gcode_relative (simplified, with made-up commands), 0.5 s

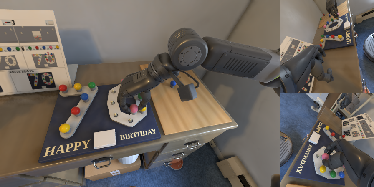R 430 -78 99, 1 -1 -100, 19 98 0, 21, tips 15 27 124, 23 64 125, 6 63 126, -10 42 56, -22 42 51. L 440 344 152, 0 0 -100, -47 88 0, 32, tips 16 -15 108, 16 -79 109, 6 -44 74, -10 -40 66, -21 -39 59. Base. Head -15 33. Camera 224 -22 410, 62 -22 -75, -25 -97 8

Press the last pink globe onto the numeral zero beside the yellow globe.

T1 G91 G1 X-6.0 Y8.1 Z-17.0 A-0.3 B0.2 C0.4 S6.1
T1 M100 (thumb) 0.1 2.1 -0.5
T1 M100 (index) 0.4 -1.0 -0.5
T1 M100 (middle) 0.4 -1.1 -0.5
T2 G91 G1 X0.1 Y-0.3 Z0.1 A0.0 B0.0 C0.0 S31.8
